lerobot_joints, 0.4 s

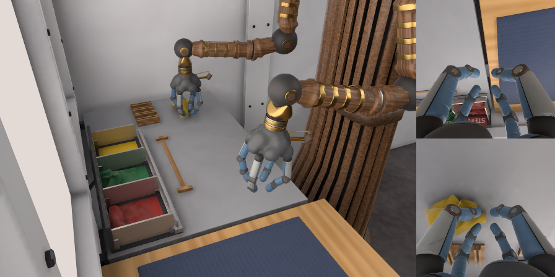R joints -6 -7 21 100 2 -94 -60, 472 -365 39, 1 0 -100, 70 72 0, 38, tips 0 -28 179, 28 0 179, 0 30 179, -29 0 179. L joints -41 -19 41 120 13 -95 -48, 467 310 141, 17 -2 -98, -59 80 -12, 44, tips 0 32 178, 31 0 179, 0 -32 179, -32 0 179. Torso joints 605. Base. Camera 867 998 794, -29 -79 -54, -94 35 -2
{"right_j1.pos": -6.1, "right_j2.pos": -6.7, "right_j3.pos": 21.2, "right_j4.pos": 100.4, "right_j5.pos": 2.4, "right_j6.pos": -93.7, "right_j7.pos": -60.4, "right_grip.pos": 20, "right_thumb_x.pos": 0.0, "right_thumb_y.pos": -28.4, "right_thumb_z.pos": 178.8, "right_index_x.pos": 27.7, "right_index_y.pos": -0.1, "right_index_z.pos": 179.4, "right_middle_x.pos": -0.2, "right_middle_y.pos": 29.7, "right_middle_z.pos": 178.7, "right_ring_x.pos": -28.7, "right_ring_y.pos": -0.1, "right_ring_z.pos": 179.0, "left_j1.pos": -40.9, "left_j2.pos": -19.4, "left_j3.pos": 41.3, "left_j4.pos": 120.4, "left_j5.pos": 13.4, "left_j6.pos": -95.2, "left_j7.pos": -48.1, "left_grip.pos": 22, "left_thumb_x.pos": 0.0, "left_thumb_y.pos": 31.8, "left_thumb_z.pos": 178.5, "left_index_x.pos": 31.3, "left_index_y.pos": -0.4, "left_index_z.pos": 178.7, "left_middle_x.pos": -0.1, "left_middle_y.pos": -31.6, "left_middle_z.pos": 178.7, "left_ring_x.pos": -31.6, "left_ring_y.pos": 0.2, "left_ring_z.pos": 178.8, "t1.pos": 605.0, "forward.pos": 0.0, "left.pos": 0.0, "turn_left.pos": 0.0}

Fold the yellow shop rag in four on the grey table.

{"right_j1.pos": -6.1, "right_j2.pos": -6.7, "right_j3.pos": 21.2, "right_j4.pos": 100.4, "right_j5.pos": 2.5, "right_j6.pos": -93.7, "right_j7.pos": -60.4, "right_grip.pos": 13, "right_thumb_x.pos": 0.0, "right_thumb_y.pos": -20.7, "right_thumb_z.pos": 178.8, "right_index_x.pos": 19.1, "right_index_y.pos": -0.1, "right_index_z.pos": 178.9, "right_middle_x.pos": -0.2, "right_middle_y.pos": 22.3, "right_middle_z.pos": 178.8, "right_ring_x.pos": -21.3, "right_ring_y.pos": -0.1, "right_ring_z.pos": 179.0, "left_j1.pos": -40.9, "left_j2.pos": -19.4, "left_j3.pos": 41.3, "left_j4.pos": 120.4, "left_j5.pos": 13.4, "left_j6.pos": -95.2, "left_j7.pos": -48.1, "left_grip.pos": 22, "left_thumb_x.pos": 0.0, "left_thumb_y.pos": 31.9, "left_thumb_z.pos": 178.5, "left_index_x.pos": 31.4, "left_index_y.pos": -0.4, "left_index_z.pos": 178.7, "left_middle_x.pos": -0.1, "left_middle_y.pos": -31.7, "left_middle_z.pos": 178.7, "left_ring_x.pos": -32.1, "left_ring_y.pos": 0.2, "left_ring_z.pos": 178.9, "t1.pos": 605.0, "forward.pos": 0.0, "left.pos": -0.2, "turn_left.pos": 0.0}
